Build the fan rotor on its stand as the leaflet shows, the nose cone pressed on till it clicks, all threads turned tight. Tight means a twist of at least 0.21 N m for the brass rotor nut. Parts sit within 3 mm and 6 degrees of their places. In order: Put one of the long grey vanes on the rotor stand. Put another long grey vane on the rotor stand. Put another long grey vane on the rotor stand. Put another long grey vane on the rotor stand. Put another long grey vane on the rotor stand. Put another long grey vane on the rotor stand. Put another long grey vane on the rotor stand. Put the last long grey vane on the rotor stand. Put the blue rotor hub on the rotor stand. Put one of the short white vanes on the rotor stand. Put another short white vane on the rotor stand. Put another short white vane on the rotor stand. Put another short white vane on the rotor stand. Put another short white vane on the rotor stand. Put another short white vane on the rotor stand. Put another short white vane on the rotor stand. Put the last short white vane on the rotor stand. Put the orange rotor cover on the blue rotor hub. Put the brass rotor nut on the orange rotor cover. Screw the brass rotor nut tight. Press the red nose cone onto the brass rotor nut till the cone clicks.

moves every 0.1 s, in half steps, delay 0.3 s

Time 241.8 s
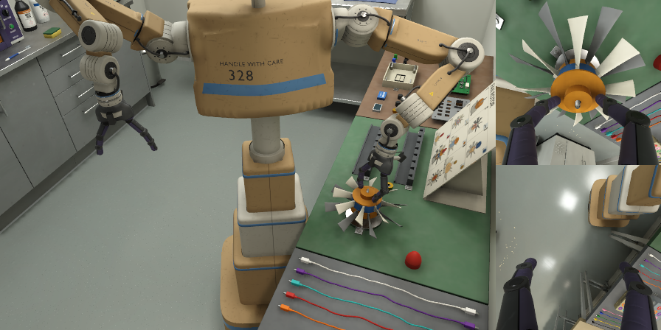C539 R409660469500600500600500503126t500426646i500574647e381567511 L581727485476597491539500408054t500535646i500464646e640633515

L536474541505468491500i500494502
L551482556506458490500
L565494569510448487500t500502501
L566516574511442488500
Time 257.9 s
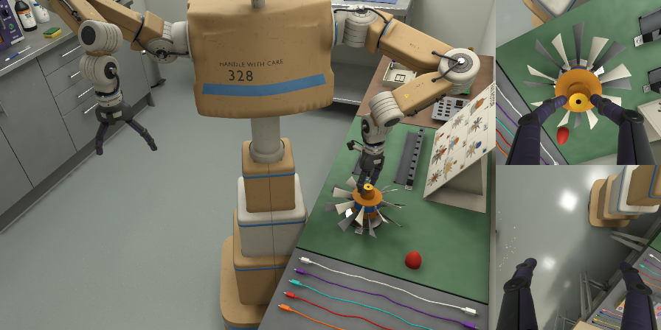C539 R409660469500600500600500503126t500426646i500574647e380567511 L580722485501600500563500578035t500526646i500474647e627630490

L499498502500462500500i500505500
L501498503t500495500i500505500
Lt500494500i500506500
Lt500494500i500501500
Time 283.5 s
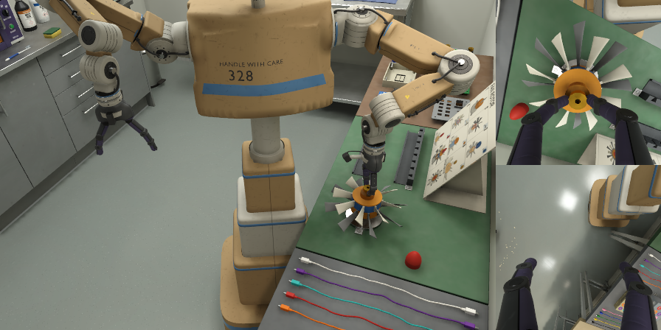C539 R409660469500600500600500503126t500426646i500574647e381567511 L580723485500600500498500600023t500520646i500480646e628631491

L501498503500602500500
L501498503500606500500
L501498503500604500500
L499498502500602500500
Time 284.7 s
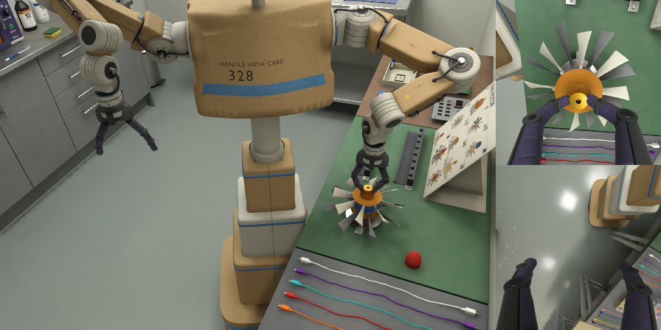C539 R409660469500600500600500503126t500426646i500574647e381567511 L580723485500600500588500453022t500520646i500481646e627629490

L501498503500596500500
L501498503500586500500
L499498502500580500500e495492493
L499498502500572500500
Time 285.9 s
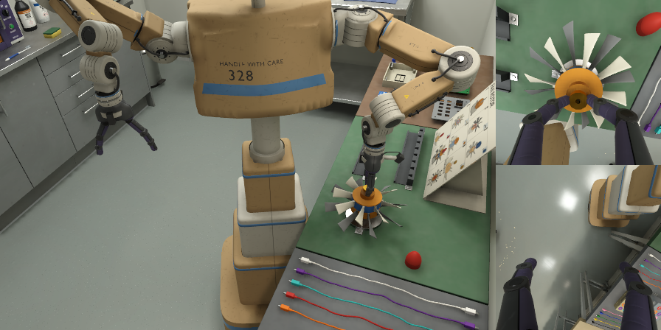C539 R409660469500600500600500503126t500426646i500574647e380567511 L580723485500600500479500402022t500519646i500481646e627627489

L500498504500544500500
L500498504500544500500
L501498503500544500500
L501498503500546500500
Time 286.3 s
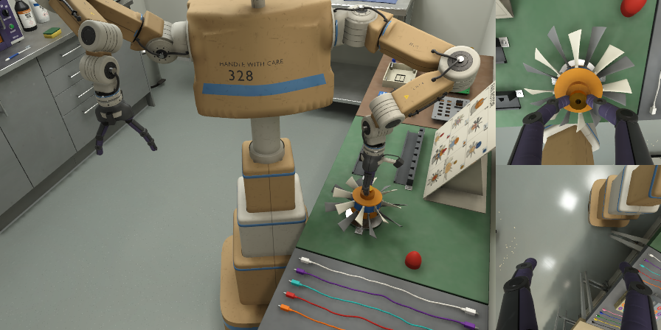C539 R409660469500600500600500503126t500426646i500574647e380567511 L580723485500600500449500414021t500519645i500481646e626627488

L500498504500546500500
L501498503500542500500e498496496
L501498503499526502500
hold
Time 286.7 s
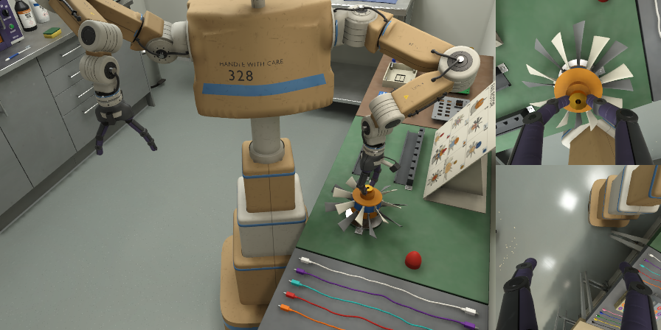C539 R409660469500600500600500503126t500426646i500574647e380567511 L580723485501600500427501432021t500519645i500481646e626627488

L501498503500504500500
hold
hold
hold
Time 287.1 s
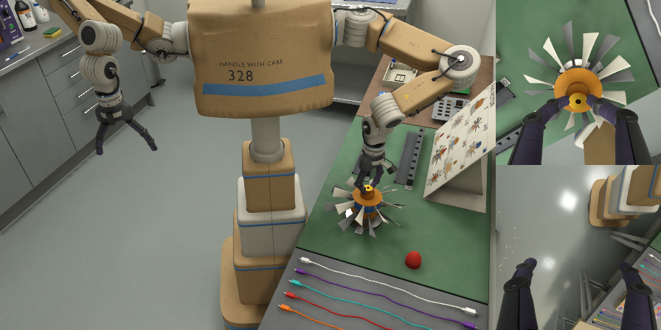C539 R409660469500600500600500503126t500426646i500574647e380567512 L580723485500600500418500443022t500519646i500481646e626627488

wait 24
Lt500487495i500520493
Lt500501500i500501500
Lt500502500i500498500
Lt500503500i500496500
Lt500505500i500494500
Lt500506500i500494500
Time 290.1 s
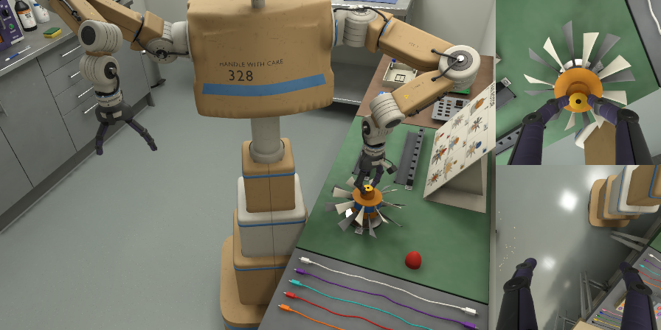C539 R409660469500600500600500503126t500426646i500574647e380567511 L580723485500600500418500443025t500521646i500480647e626627488

Lt500504500i500497500
Lt500501500
L501494503
L501490503
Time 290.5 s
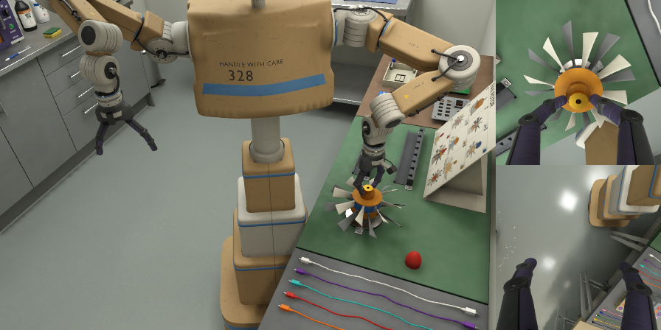C539 R409660469500600500600500503126t500426646i500574647e380567511 L580723485500600500417500444036t500527646i500474647e626627488

L500486500
L502480497
L507478488t500506500i500494500
L515482474
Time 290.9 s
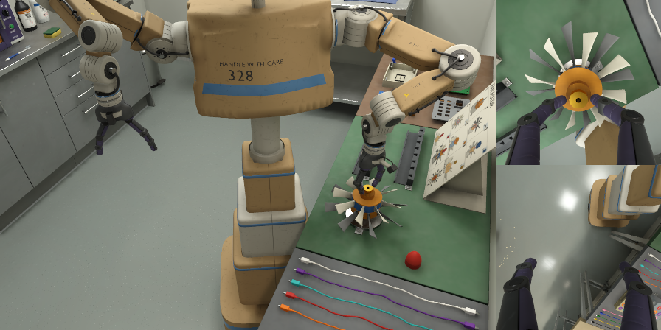C539 R409660469500600500600500503126t500426646i500574647e380567511 L580722485500600500417500444037t500527646i500473647e627626488

L525492456
L533502441
L539514428
L545524413e492500491
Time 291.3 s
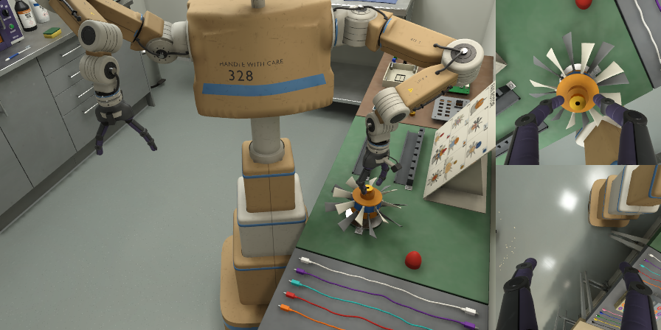C539 R408660469500600500600500503126t500426646i500574647e380567511 L583719479500600500417500444047t500533646i500468647e628623490

L550532407e481504480
L551536402e472512473
L549536409e465518469
L544536419
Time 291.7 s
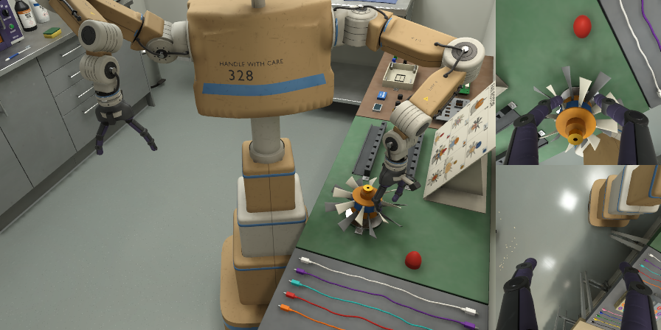C539 R409660469500600500600500503126t500426646i500574647e380567511 L592723463500600501417500444049t500533646i500468647e628622489

L537536431
L528534447
L521530463
L513526477
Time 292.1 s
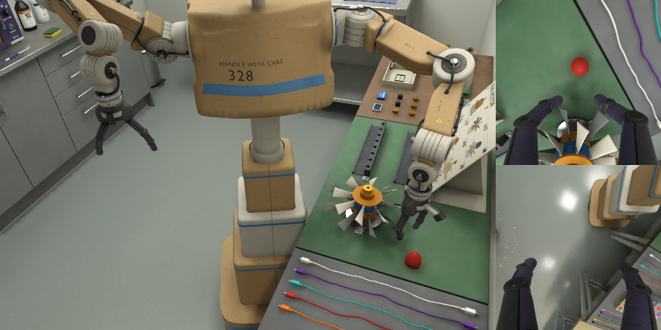C539 R409660469500600500600500503126t500426646i500574647e380567511 L602732444500600501417500444049t500533646i500468647e621626483

L505518491
L503512499
L501506503
hold
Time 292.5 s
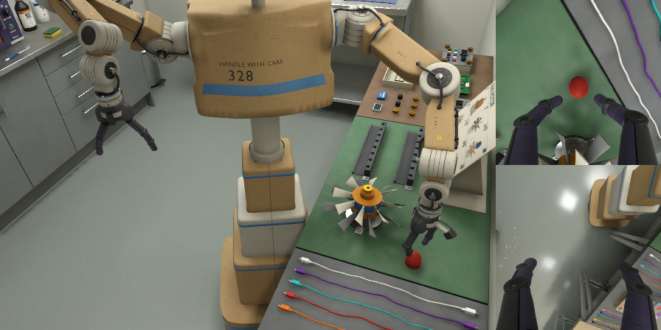C539 R409660469500600500600500503126t500426646i500574647e380567512 L606739436500600501417500444049t500533646i500468647e612633478

hold
hold
hold
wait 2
L502496504
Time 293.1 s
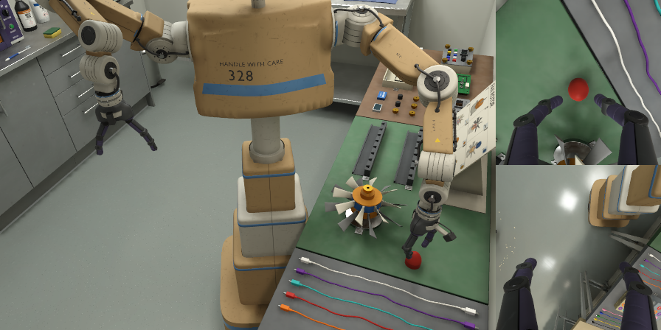C539 R409660469500600500600500503126t500426646i500574647e380567512 L606740436500600500417500444049t500533646i500468647e612633478

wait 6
L498500503
L498504503
L498512503
L498518503
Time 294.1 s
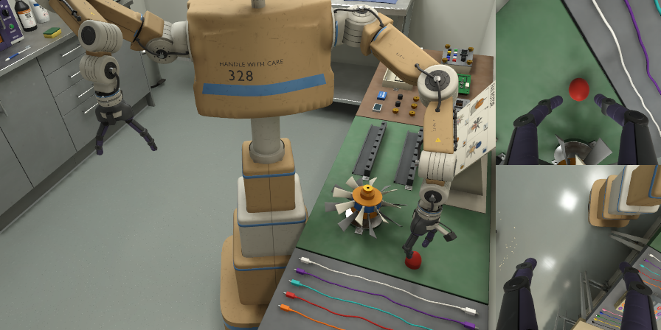C539 R409660469500600500600500503126t500426646i500574647e380567512 L606740436500600500417500444049t500533646i500468647e612633478

L498522503
L499522502
L501516503
L499508502t500495500i500505500
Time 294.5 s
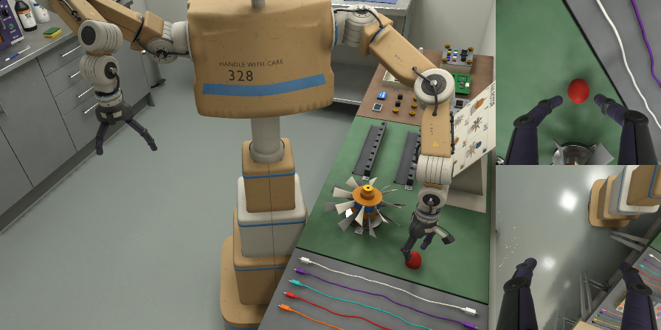C539 R409660469500600500600500503126t500426646i500574647e380567512 L606743436500600500417500444049t500533646i500468647e610635477

L501502503
Lt500495500i500505500
L501498503t500495500i500505500
Lt500495500i500505500
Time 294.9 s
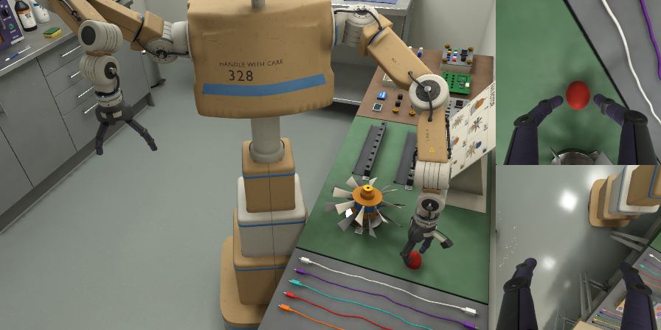C539 R409660469500600500600500503126t500426646i500574647e380567512 L606747436500600500417500444044t500531646i500470647e607639477

Lt500495500i500505500
Lt500495500i500505500
Lt500499500i500502500
Lt500488496i500519493
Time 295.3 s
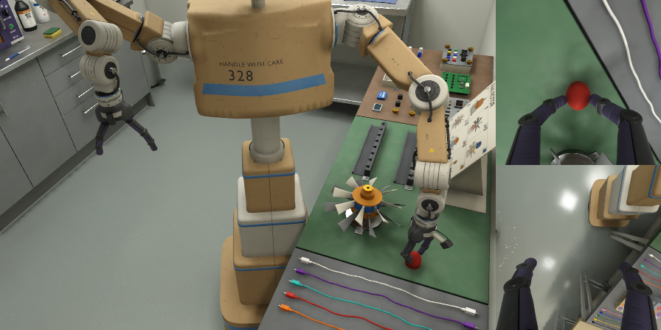C539 R409660469500600500600500503126t500426646i500574647e380567512 L606747436500600500417500444032t500524646i500475647e607639477

Lt500476489i500536482
Lt500468483i500545472
L500492504t500469484i500543474
L500484504t500469484i500544474
L499472506
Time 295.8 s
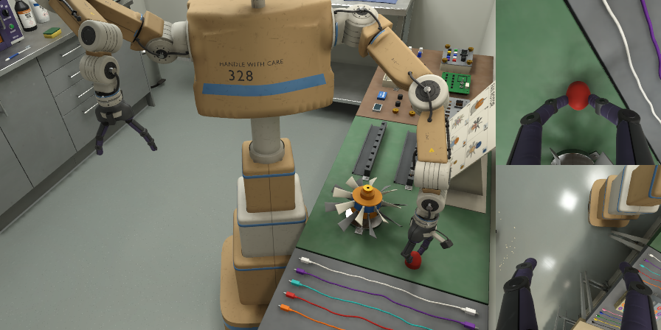C539 R409660469500600500600500503126t500426646i500574647e380567512 L606747436500600500417500444026t500521645i500479646e607639477

L494458510t500470485
L491440520
L486422529
L482406540
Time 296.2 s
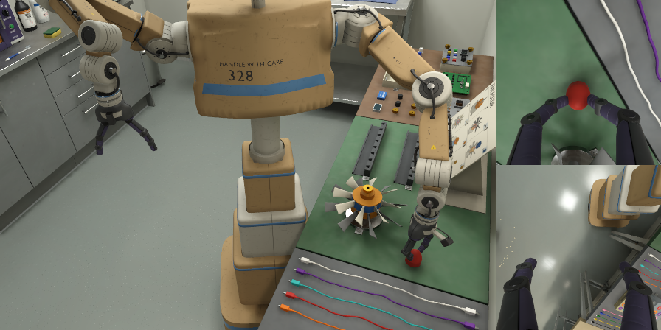C539 R409660469500600500600500503126t500426646i500574647e380567512 L605743437500600500417500444025t500521645i500479646e612634478

L477400549
L470404561
L464418572
L457436584
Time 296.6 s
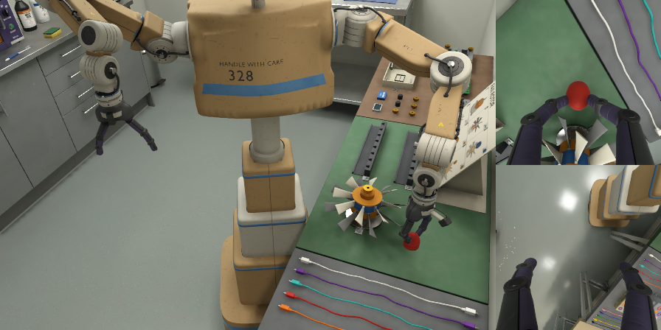C539 R409660469500600500600500503126t500426646i500574647e380567512 L603729442500600499417500444025t500521645i500479646e620625482

L454456593
L450476600e510490510
L449492602e496498495
L454504589
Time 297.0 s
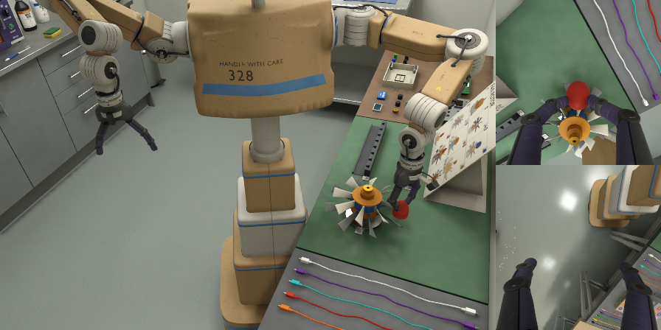C539 R409660469500600500600500503126t500426646i500574647e380567511 L595711457500600499417500444025t500521645i500479646e629616490

L462510575
L475510552
L484510537
L491510520
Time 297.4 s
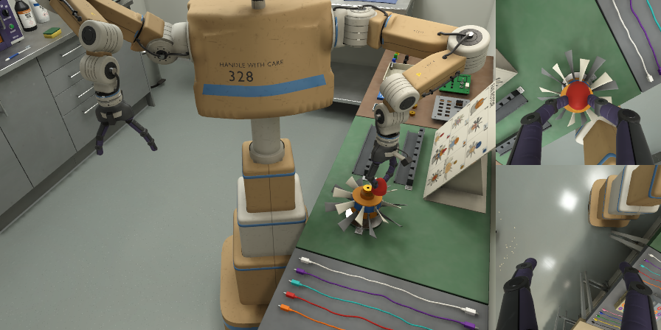C539 R409660469500600500600500503126t500426646i500574647e381568512 L584709477500600499417500444025t500521645i500479646e630616490

L497508510
hold
hold
hold
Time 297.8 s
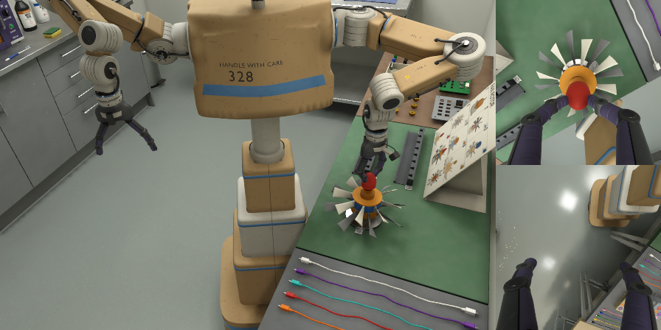C539 R409660469500600500600500503126t500426646i500574647e381568512 L580712485500600500417500444025t500521645i500479646e627619488

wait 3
L499500502
L500504500
L503508499501500498500
L502510501
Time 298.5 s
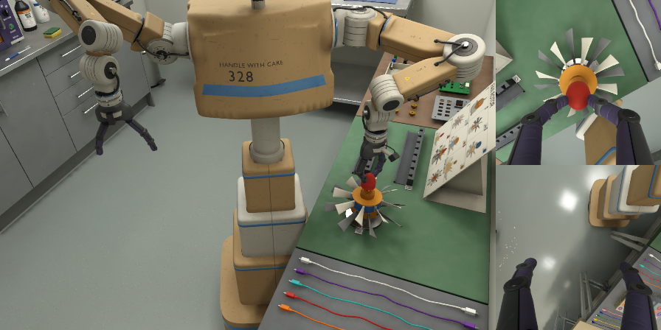C539 R409660469500600500600500503126t500426646i500574647e381568512 L580712485500600500417500444025t500521645i500479646e627620488

L501510503
L501508503
L501508503
L501510503
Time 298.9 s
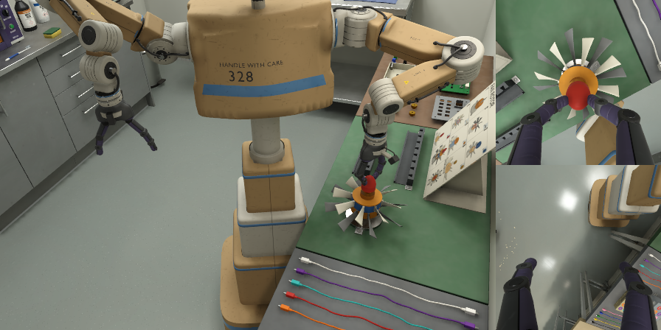C539 R409660469500600500600500503126t500426646i500574647e381568512 L580714485501600501417501444025t500521645i500479646e627621487

L499510502
L499506502
L501502503
hold
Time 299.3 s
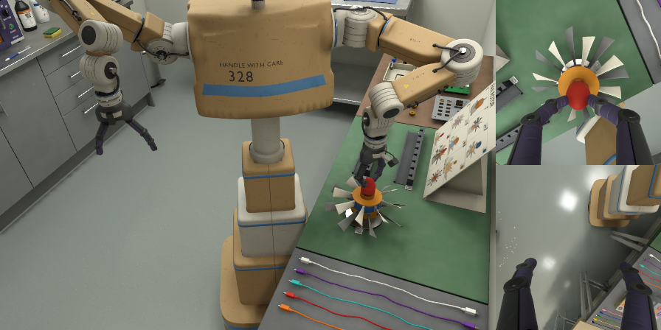C539 R409660469500600500600500503126t500426646i500574647e381568512 L580717485501600501417501444025t500521645i500479646e627623487

hold
L499500502
L499502502
L499506502
L501510503
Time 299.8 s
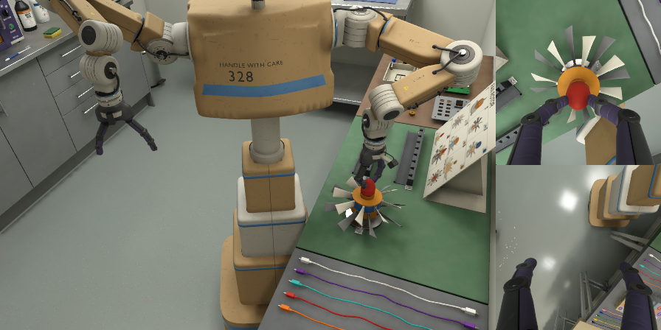C539 R409660469500600500600500503126t500426646i500574647e381568512 L580718485501600501417501444025t500521645i500479646e626623487

L501514503
L502518501
L502518501
L501518503
hold
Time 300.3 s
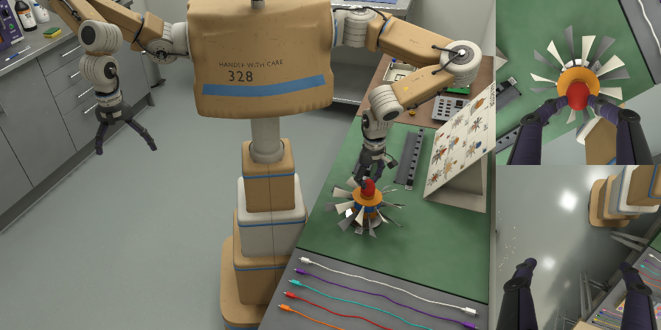C539 R408660469500600500600500503126t500426646i500574647e381568512 L580718485501600500417501444025t500520645i500478646e626624487

hold
L502512504
L502504504
L502498504
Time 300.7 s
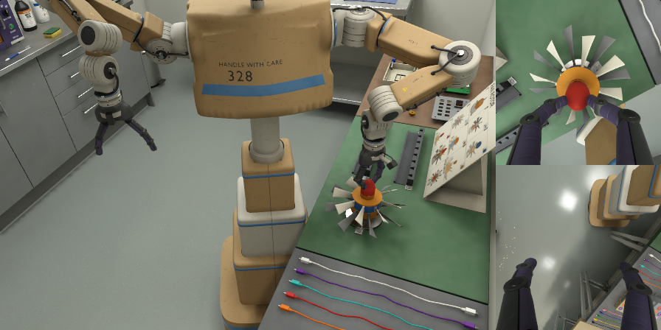C539 R408660469500600500600500503126t500426646i500574647e381568511 L580718485502600501417502444025t500520644i500478645e626624487

L502492504
hold
L501494503
hold
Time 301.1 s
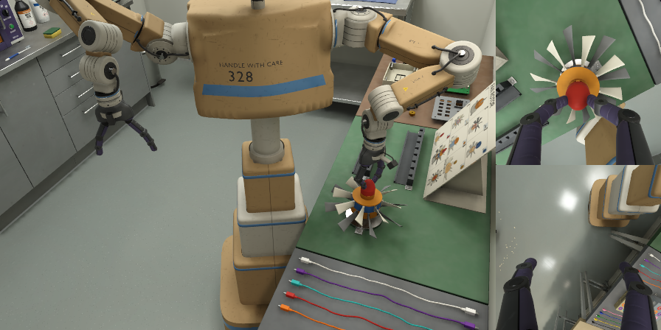C539 R408660468500600500600500503126t500426646i500574647e381568511 L580718485501600501417501444025t500520644i500479646e626624487

hold
L501498503
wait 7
Lt500477490i500533484
Lt500493498i500510497
Lt500501500i500499500
Lt500503500i500497500
Lt500505500i500495500
Lt500506500i500494500
Lt500506500
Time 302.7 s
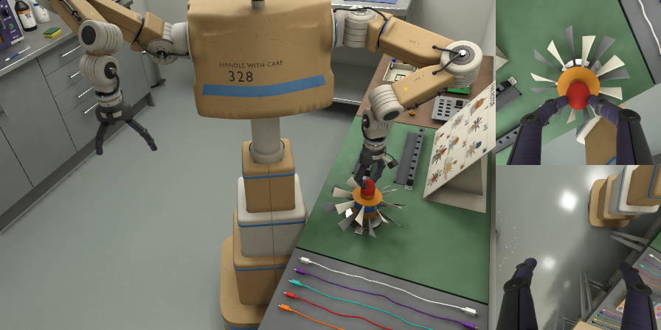C539 R409660469500600500600500503126t500426646i500574647e381568512 L580718485501600501417501444028t500522645i500478646e627624487

Lt500503500
Li500499500
L499492502t500500501
L499484502
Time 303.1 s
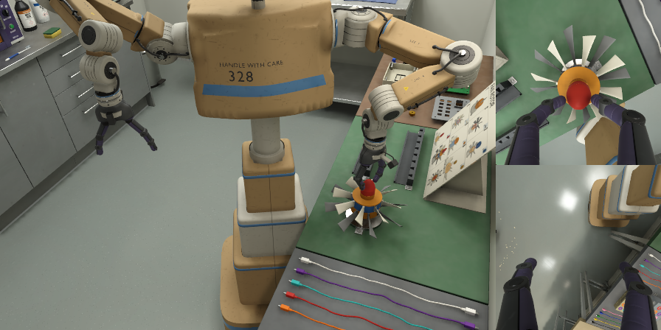C539 R409660469500600500600500503126t500426646i500574647e381568512 L580718485501600501417501444041t500529645i500471646e627624488

L500476500
L500470500
L502458497e502462497
L502448492e498448495
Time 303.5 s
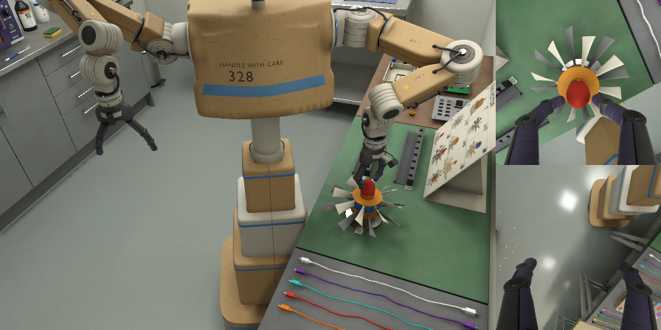C539 R409660469500600500600500503126t500426646i500574647e381568512 L580716485501600501417501444042t500530646i500471646e627622487

L503442486e497444498
L502440480e496440500
L504446481e500448504
L503458483e500464504
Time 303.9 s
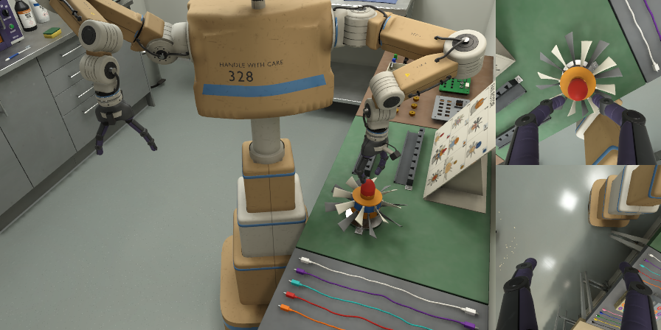C539 R409660469500600500600500503126t500426646i500574647e381568512 L580708483501600500417501444042t500530646i500471646e627615487

L502470488
L502480492
hold
L500496500
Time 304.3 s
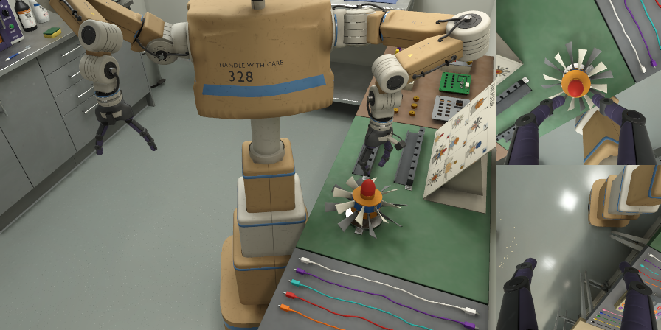C539 R409660469500600500600500503126t500426646i500574647e381568512 L581697479501600500417501444042t500530646i500471646e627605488

hold
hold
hold
hold
